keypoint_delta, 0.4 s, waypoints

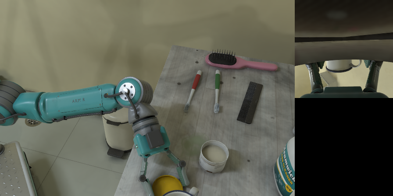R 47 604 308, 33 47 -82, 93 0 38, 71. Camera 619, 0 72 70, 100 0 0

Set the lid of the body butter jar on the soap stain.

R497489508509499504491498497
